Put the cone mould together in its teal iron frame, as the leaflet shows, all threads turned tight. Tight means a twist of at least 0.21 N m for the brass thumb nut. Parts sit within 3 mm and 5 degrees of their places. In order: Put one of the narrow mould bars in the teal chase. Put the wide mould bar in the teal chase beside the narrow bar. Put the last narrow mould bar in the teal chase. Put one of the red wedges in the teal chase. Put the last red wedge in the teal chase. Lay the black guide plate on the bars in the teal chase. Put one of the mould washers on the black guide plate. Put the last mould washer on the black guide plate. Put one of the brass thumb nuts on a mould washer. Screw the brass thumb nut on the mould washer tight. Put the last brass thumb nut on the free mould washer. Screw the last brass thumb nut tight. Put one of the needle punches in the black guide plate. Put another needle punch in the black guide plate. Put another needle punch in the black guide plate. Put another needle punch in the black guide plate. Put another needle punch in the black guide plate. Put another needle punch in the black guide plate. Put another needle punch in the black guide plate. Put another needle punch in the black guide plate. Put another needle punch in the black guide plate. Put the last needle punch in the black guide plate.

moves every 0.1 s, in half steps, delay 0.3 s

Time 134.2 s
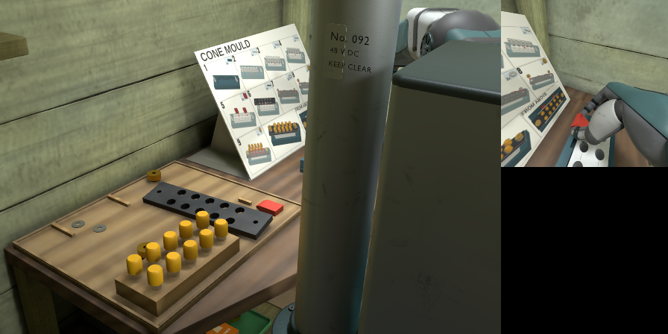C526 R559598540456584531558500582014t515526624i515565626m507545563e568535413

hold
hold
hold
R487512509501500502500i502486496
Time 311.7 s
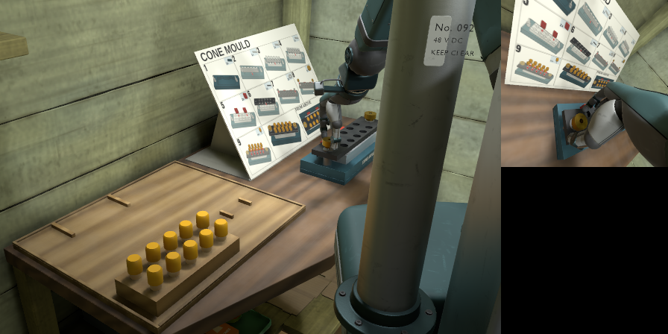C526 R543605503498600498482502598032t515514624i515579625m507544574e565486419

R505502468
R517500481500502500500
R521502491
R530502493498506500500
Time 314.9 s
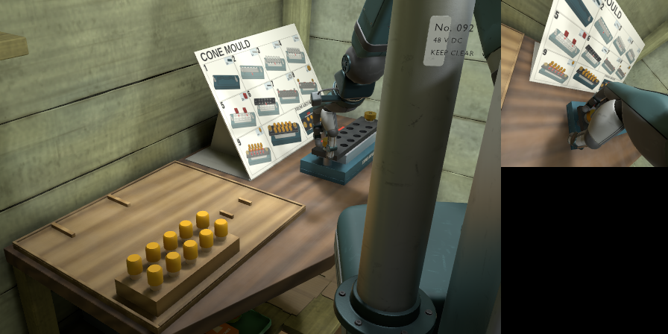C526 R540605494500600499475501597032t515515625i515579626m507544574e564483415

R541500491500508500500i498493499
R539500476500506500500i498488499
R534502463500506500500i500485499
R530500462500506500500i502484499
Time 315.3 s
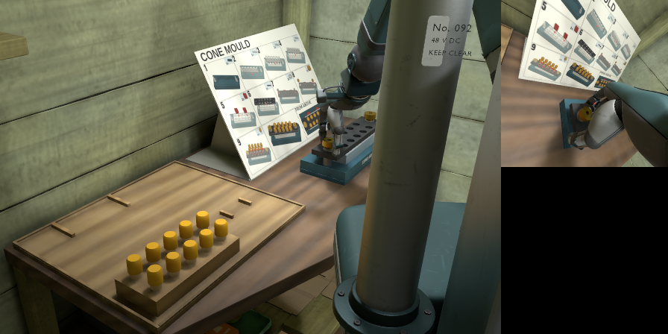C526 R544605497500600500479500598036t515515625i516588626m507544574e566483415

R527500472i502489500
R520500486i501501501
R509502496498502500500i500505501
Ri500506501
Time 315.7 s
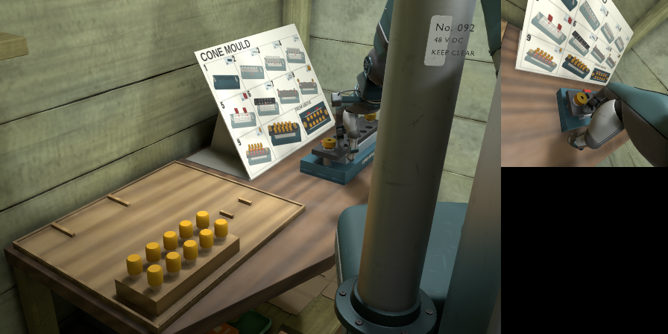C526 R551605491500600500484500599031t515514624i515576624m507544574e569481413

R500500500500500500500i500503500
hold
R502500500
hold
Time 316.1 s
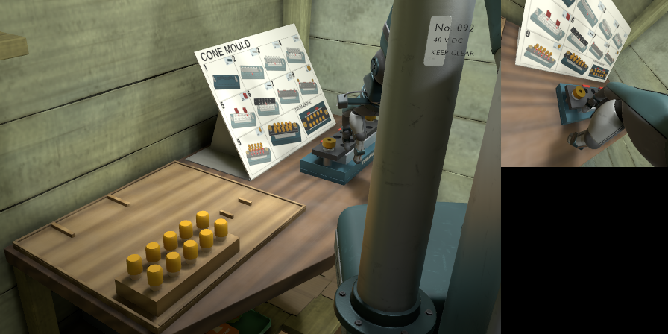C526 R554605489500600500485500599031t515515625i515579626m507544574e570480412

hold
R476498488500494500500
R450500478500488500500
R437500487500486500500
R439500506500488500500
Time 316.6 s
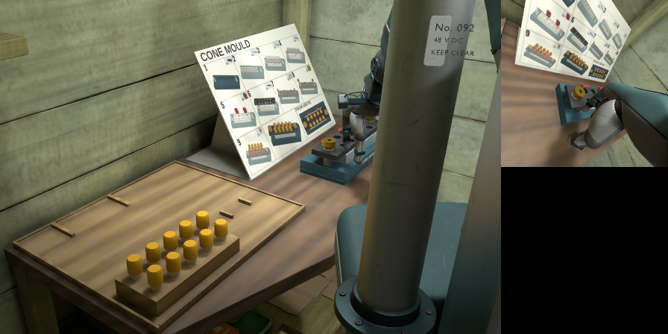C526 R553605489500600500485500599032t515515625i515579625m507544574e570480412

R455500532500492500500
R474500547
R496500542500502500500
R516500528500506500500
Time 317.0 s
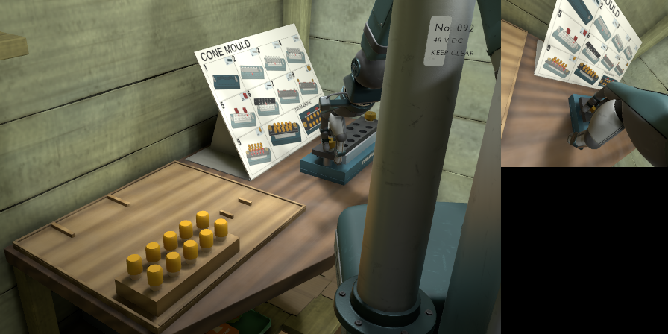C526 R542605488500600500475500597032t515515625i515579625m507544574e565480411

R525498514500506500500
R530500505500506500500
R536500496500508500500
R542500489500508500500
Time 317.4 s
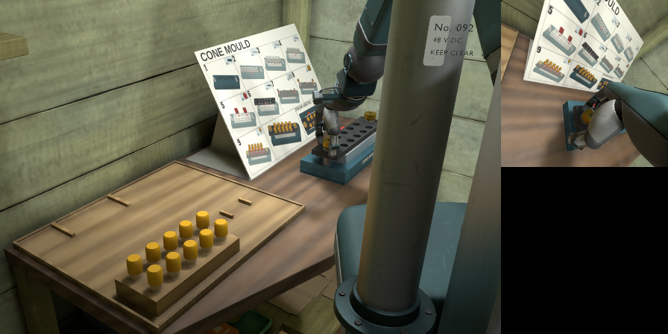C526 R541605496500600500477500597032t515515625i516580625m507544574e565483416

R539500476500506500500i498489500
R528500461500504500500i498485500
R505500452500500500500i500484500
R483500453500494500500i502487500
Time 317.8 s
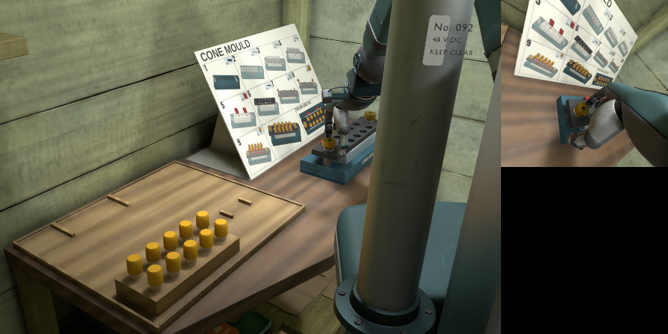C526 R547605496500600500481500598037t515515625i515590625m507544574e567483415

R459502476500490500500i501499500
R446502502498488500500i501504500
R454502528498492500500i500506500
R473500545
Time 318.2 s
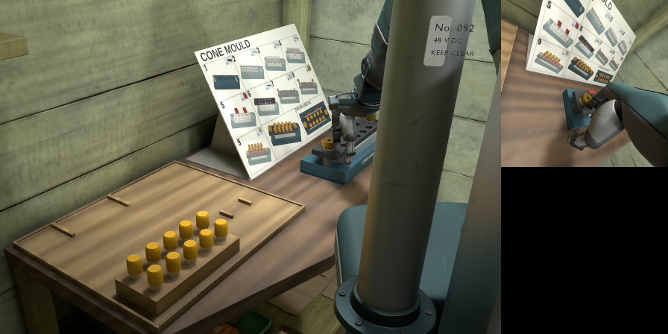C526 R547605487500600500480500598029t515514624i514573625m507544574e567480411

R498500543500502500500
R518500529500506500500
R527498515502506500500
R532498505502506500500
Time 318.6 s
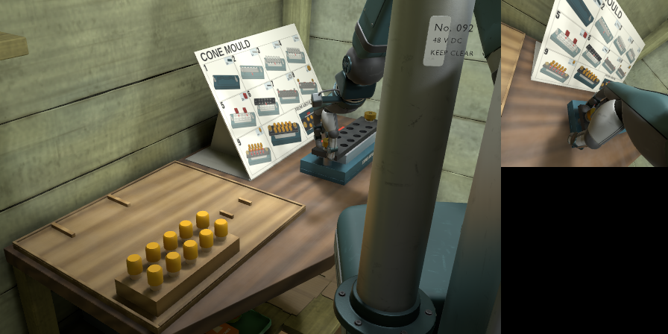C526 R540605494500600499475501597032t515515625i515579625m507544574e564482414

R536500496500506500500
R540500489500508500500i499494500
R537500476i499489500
R528502461500504500500i500485500
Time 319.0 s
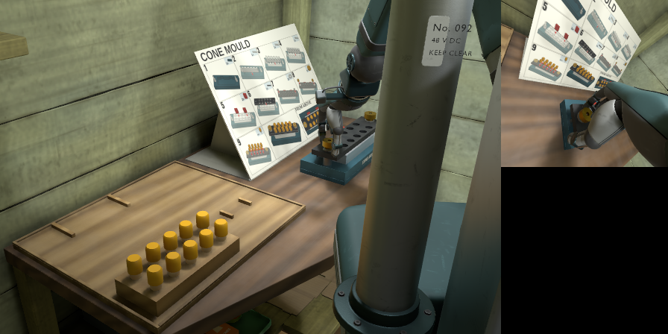C526 R544605497500600500479500598035t515515625i516586625m507544574e565484416

R507500452498500500500i501484500
R481500452498494500500i502487500
R457500475500490500500i501498500
R446502502500488500500i500504500
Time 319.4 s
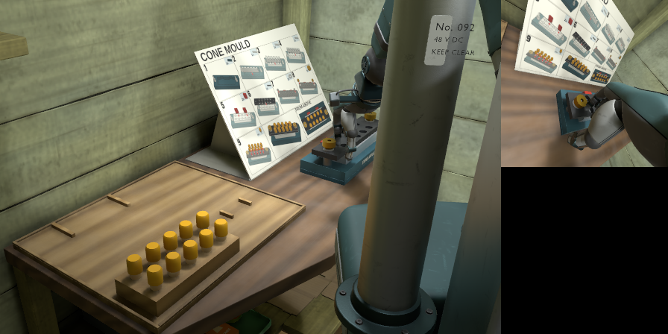C526 R550605492500600500482500598033t515514624i514580625m507544574e568482414

R456502529i500506500
R473500545
R498500543500502500500
R518500529500504500500
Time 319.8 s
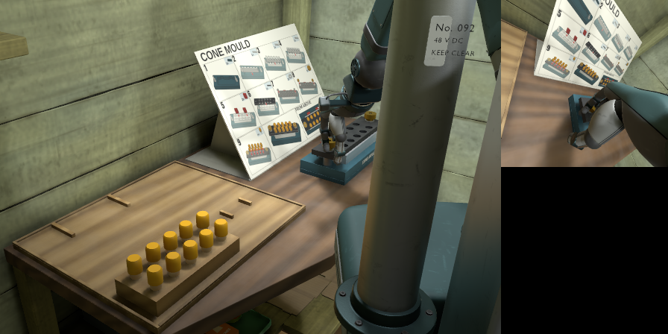C526 R541605489500600500475500597030t515515625i515576625m507544574e565481412

R527500515500506500500
R530498505502506500500
R538500497500508500500
R540500489500508500500i498494500
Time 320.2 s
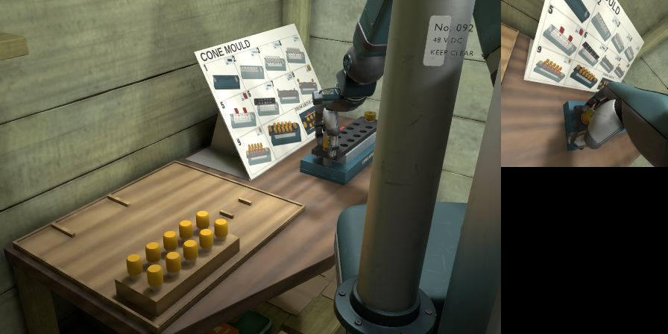C526 R541605496500600499477501597032t515515625i516580625m507544574e564484416

R537500476500506500500i498489500
R534500463500506500500i499486500
R532500462500506500500i501484500
R529500474500504500500i502489500
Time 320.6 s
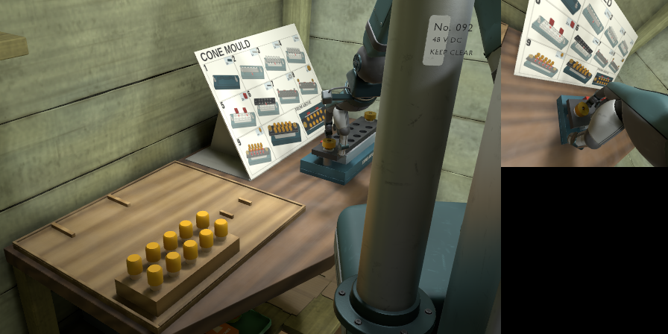C526 R547605496500600500481500598037t515515624i514590625m507544574e567483416

R519500488i501500500
Ri500504500
Ri500505500
hold
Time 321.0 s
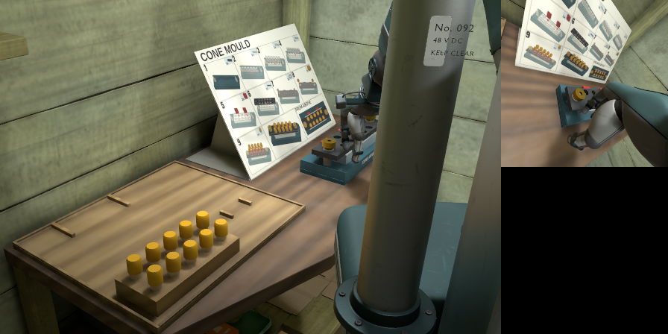C526 R553605490500600500485500599029t515514624i515574625m507544574e569481412

hold
R502500500500500500500
R487500493500498500500
R464500479500492500500
R445500481500488500500
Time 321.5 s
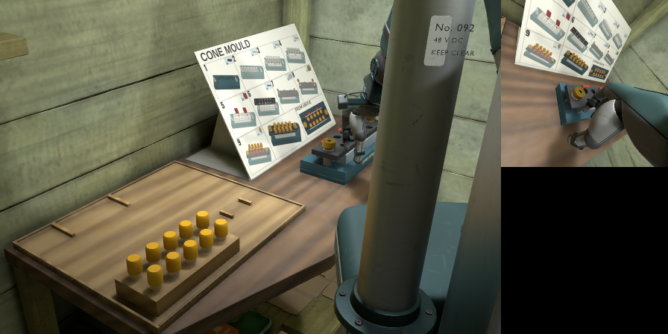C526 R554605490500600500485500599032t515515625i515579625m507544574e570480412

R437500495500486500500
R446500520500490500500
R463500543500494500500
R484500548500500500500
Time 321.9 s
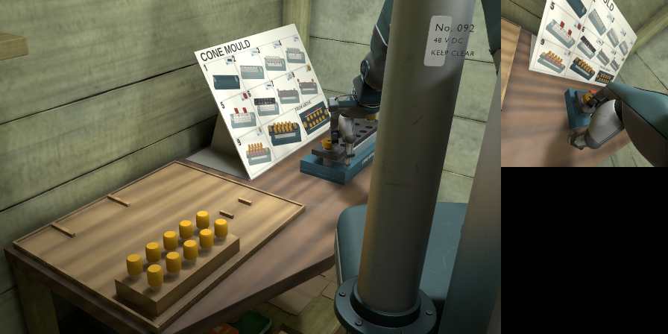C526 R546605487500600500479500598032t515515625i515579625m507544574e567480411

R506500536500504500500
R522500520500506500500
R527500508500506500500
R533500502500506500500i499500500
